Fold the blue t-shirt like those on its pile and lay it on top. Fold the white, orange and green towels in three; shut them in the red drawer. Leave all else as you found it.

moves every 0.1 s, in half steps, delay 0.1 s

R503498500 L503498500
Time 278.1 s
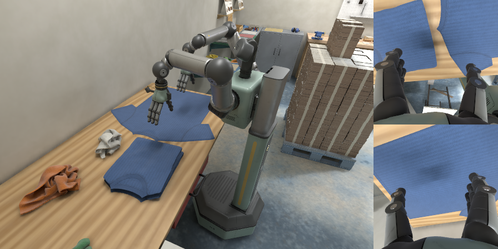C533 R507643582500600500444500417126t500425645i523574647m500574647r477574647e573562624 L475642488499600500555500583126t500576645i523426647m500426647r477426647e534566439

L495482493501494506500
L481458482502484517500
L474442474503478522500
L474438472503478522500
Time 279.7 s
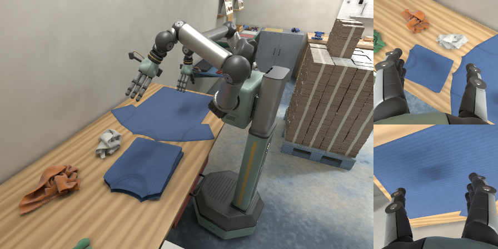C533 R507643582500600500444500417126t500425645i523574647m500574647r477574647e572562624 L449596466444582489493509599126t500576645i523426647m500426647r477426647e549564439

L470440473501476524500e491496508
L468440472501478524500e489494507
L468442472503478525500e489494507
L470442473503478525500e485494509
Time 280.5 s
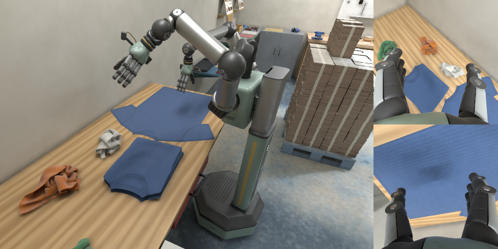C533 R507643582500600500444500417126t500425645i523574647m500574647r477574647e573562624 L438576456428564473464499593126t500576645i523426647m500426647r477426647e545562442

hold
hold
B499499501
B492496504
B481490510
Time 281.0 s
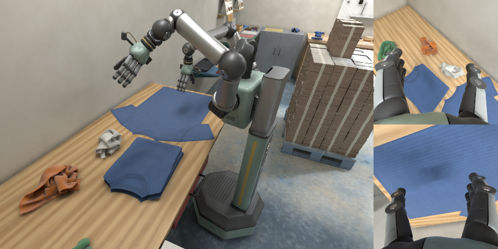C533 R507643582500600500444500417126t500425645i523574647m500574647r477574647e573562624 L438576456428564473464500593126t500576645i523426647m500426647r477426647e545562442

B469484517
B459478523
R513496500 B452474526
B448472528
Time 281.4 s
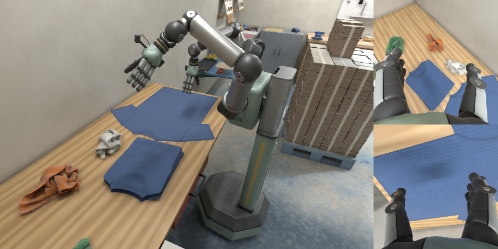C533 R519643576500600500448500414126t500425645i523574647m500574647r477574647e583562621 L455576447429564469460500592126t500576645i523426647m500426647r477426647e565562438

B447472529
B451474528
B458477524
B466482519
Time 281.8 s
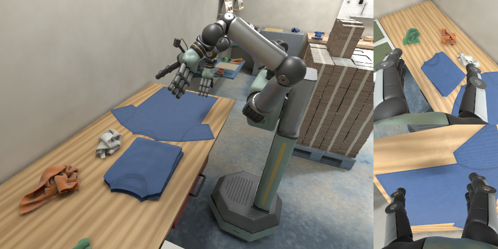C533 R542642567500600500456500410126t500425645i523574647m500574647r477574647e601562617 L490576432432564463452499588126t500576645i523426647m500426647r477426647e598562433

B477488513
B488494507
hold
hold
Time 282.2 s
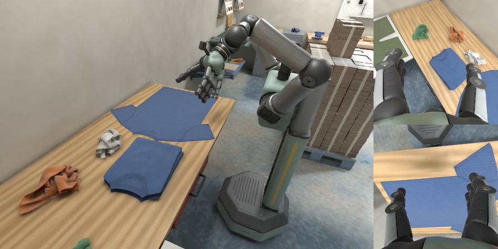C533 R554642563500600500460500408126t500425645i523574647m500574647r477574647e609563616 L508576427434564461448499586126t500576645i523426647m500426647r477426647e615562432

hold
hold
hold
hold
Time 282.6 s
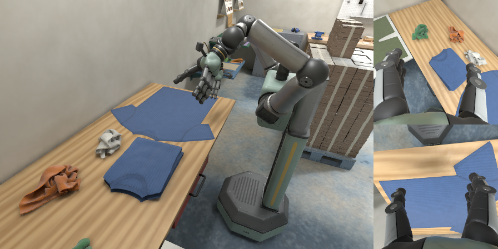C533 R552643563500600500460500408126t500425645i523574647m500574647r477574647e609563616 L505577427434564461448500586126t500576645i523426647m500426647r477426647e614562432

hold
hold
hold
hold
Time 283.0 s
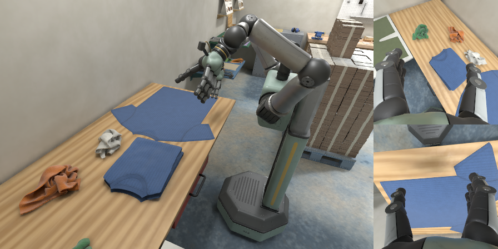C533 R553643563500600500460500408126t500425645i523574647m500574647r477574647e609562616 L507576427434564461448500586126t500576645i523426647m500426647r477426647e615562432

hold
L507502498504498501500
L507508491509496502500
L508516483512494502500
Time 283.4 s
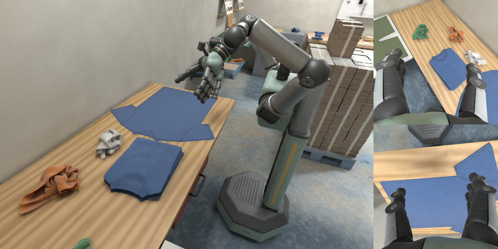C533 R553643563500600500460500408126t500425645i523574647m500574647r477574647e609562616 L507576427434564461448498585126t500576645i523426647m500426647r477426647e615563432

L510526478516490502500
L513532474520488503500e509520476
L514540473526486503500e511526473
L515548471530482504500e506532467
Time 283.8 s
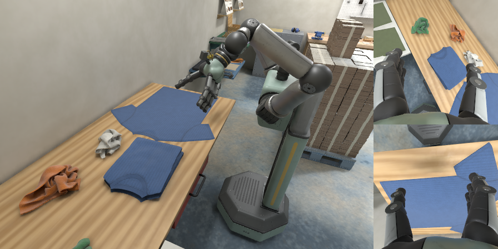C533 R552643563500600500460500408126t500425645i523574647m500574647r477574647e609562616 L508582422435568465442487581126t500576645i523426647m500426647r477426647e616567427

L514558473536480503500e504540463
L513566474539480503500e504546460
L511576480541478500500e501552457
L509582489545478498500e497556456
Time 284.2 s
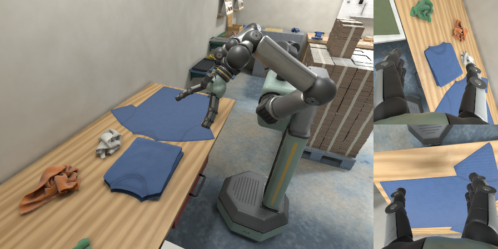C533 R553643563500600500460500408126t500425645i523574647m500574647r477574647e609563616 L510596415438574474433466566126t500576645i523426647m500426647r477426647e618575419

L506588499548476497500e494564457
L503592510549476496500e488568457
L500596523552476493500
L497594539552478490500
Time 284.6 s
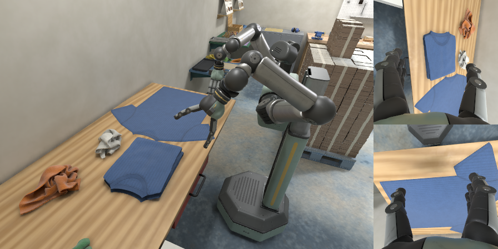C533 R553643563500600500460500408126t500425645i523574647m500574647r477574647e609562616 L511616415442581493422448536126t500576645i523426647m500426647r477426647e617589409

L493592556551480487500
L491588572552480483500e460576473
L490582587550480479500e448576479
L491574601547484476500e443572485
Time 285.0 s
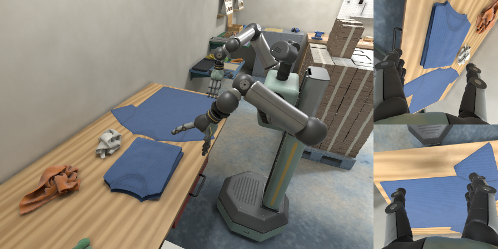C533 R553643563500600500460500408126t500425645i523574647m500574647r477574647e609562616 L509637427450585517414449502126t500576645i523426647m500426647r477426647e610606402

L494562610544486474500e441566491
L498552621541488471500e432560499
L503542628535490469500e427552505
L508530627531492468500e427542511
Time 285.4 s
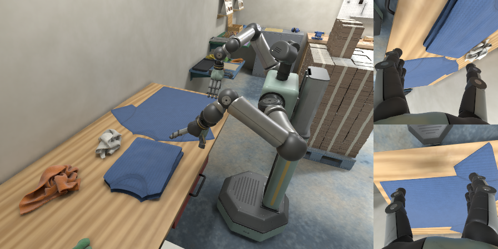C533 R552643563500600500460500408126t500425645i523574647m500574647r477574647e609562616 L507652451463583542407471477126t500576645i523426647m500426647r477426647e597621400

L516520628525492466500e423528520
L524510624517494465500e420516523
L532506620512494466500e421508529
L538502612506494467500
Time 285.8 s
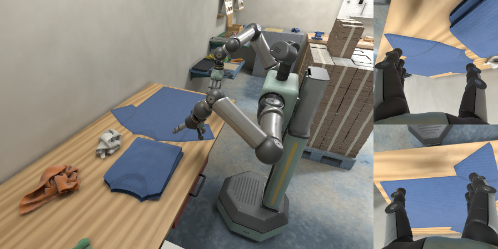C533 R552643563500600500460500408126t500425645i523574647m500574647r477574647e610563616 L510658480481581555405500468126t500576645i523426647m500426647r477426647e580628404

L543498601499494469500
Re497500498 L547496592495492471500e436476538
L548498577490490474500e447466537
L552496570484486475500e448452543
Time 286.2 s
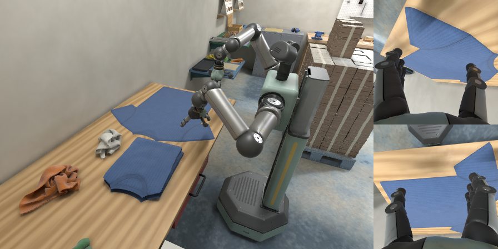C533 R552643563500600500460500408126t500425645i523574647m500574647r477574647e610562616 L519658502498583556410522464126t500576645i523426647m500426647r477426647e565626412

L549496554479486478500e453448542
L544498541478484483500e463448540
L540500527477482484500e473446537
L537500517476480488500e481440536
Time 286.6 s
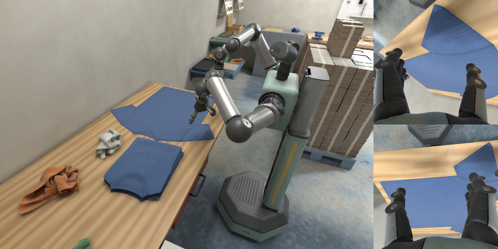C533 R552643563500600500460500408126t500425645i523574647m500574647r477574647e609563616 L529658514507590543419530450126t500576645i523426647m500426647r477426647e555615421

L532500508475478493500e489440532
L530500501475476493500e495440532
L525500494475476496500e499444530
L519498489477476500500e503450525
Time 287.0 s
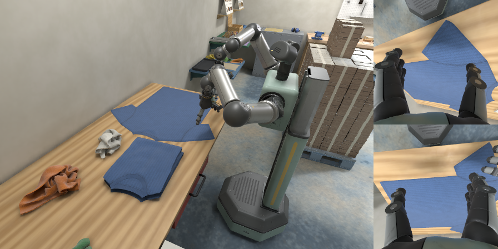C533 R553643563500600500460500408126t500425645i523574647m500574647r477574647e609562616 L536659516508596527431525432126t500576645i523426647m500426647r477426647e553601428

L516498487479476501500e507452523
L514498486480478502500e510454523
L512498484483480502500e511460519
L510496485485480503500e510464516
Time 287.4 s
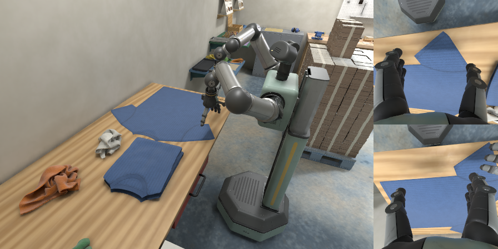C533 R553643563500600500460500408126t500425645i523574647m500574647r477574647e609563616 L539659513504599512445513418126t500576645i523426647m500426647r477426647e554591433

L508496486488482503500e512470514
L507496488490484503500e511476512
L506496489492488504500e508480509
L505496491493492502500e504486508
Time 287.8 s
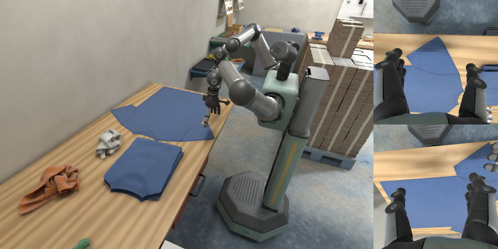C533 R553643563500600500460500408126t500425645i523574647m500574647r477574647e609563616 L540658510501600503457504410126t500576645i523426647m500426647r477426647e557584436

L504496495496496502500e502492507
hold
hold
hold
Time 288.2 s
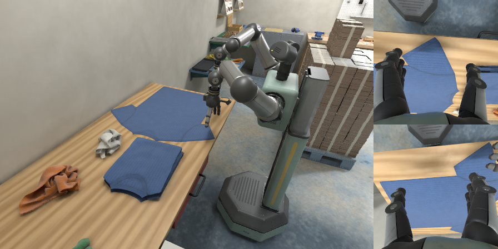C533 R552643563500600500460500408126t500425645i523574647m500574647r477574647e609563616 L541658508500600500460500408126t500576645i523426647m500426647r477426647e558582437

hold
L504498501
L506498502
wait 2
R508500535 L503498502t500499500i500501500m500501500r500501500
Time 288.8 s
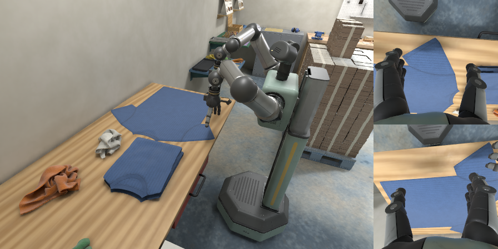C533 R553643563500600500460500408126t500425645i523574647m500574647r477574647e609563616 L541658508500600500460500408126t500576645i523426647m500426647r477426647e558582437

R513502567t500504500i500496500m500496500r500496500 Lt500496500i500504500m500504500r500504500
R514506578t500505500i500495500m500495500r500495500 L505500507t500495500i500505500m500505500r500505500
R514508578t500506500 L505502507t500496502i500502501m500502501r500502501
R513512577i500496500m500496500r500496500e528504545 L503504502t500485504i500507502m500507502r500507502
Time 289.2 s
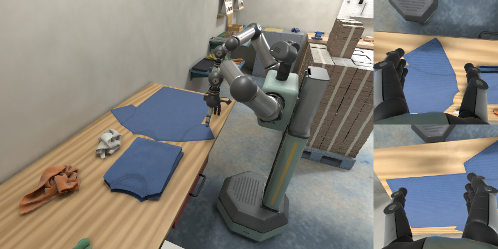C533 R554644577500600499460499408123t500429645i523569647m500569647r477569647e613563625 L541658509500600500460500408123t500572645i523430647m500430647r477430647e558582437

R513516574t500504500i500495500m500495500r500495500 L503506502t500499500i500502500m500502500r500502500
R514518572t500507500 L503508502t500499498i500503499m500503499r500503499
R514522572t500509500i500495500m500495500r500495500 L503508505t500501497i500502498m500502498r500502498
R512526571t500509499i500494499m500494499r500494499 L502510507500498500500t500496498i500503499m500503499r500503499
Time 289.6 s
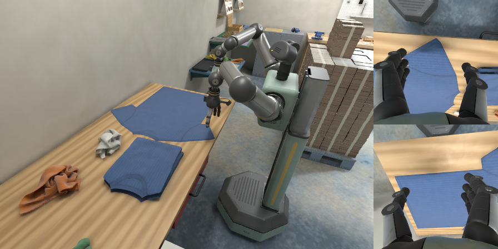C533 R557648593500600499460499408111t500435646i523564647m500564647r477564647e619565635 L541660509500600500460500408115t500567646i523434647m500434647r477434647e557582437

R512532571t500507499i500491499m500491499r500491499 L502514507t500497499i500505500m500505500r500505500
R512534568t500506500i500490500m500490500r500490500e517516534 L502516504t500495500i500505500m500505500r500505500
R512538566501498498500t500506500i500495500m500495500r500495500e516516531 L502518504t500493500i500506500m500506500r500506500
R510542562t500506500i500495500m500495500r500495500e512522533 L503520505t500491500i500508500m500508500r500508500
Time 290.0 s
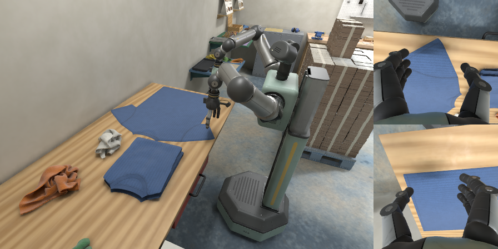C533 R559655609500600500460500408093t500443645i523554647m500554647r477554647e624569645 L541664511500600500461500408106t500563645i523440647m500440647r477440647e555583438

R509546559t500507500i500494500m500494500r500494500e509528533 L502522507t500491500i500506500m500506500r500506500
R509550559t500507500i500491500m500491500r500491500e508528532 L502526507t500493500i500507500m500507500r500507500
R508554555t500508500i500489500m500489500r500489500e505528529 L502530507t500493500i500506500m500506500r500506500
R505558545t500508500i500495500m500495500r500495500 L502540507t500494500i500508500m500508500r500508500
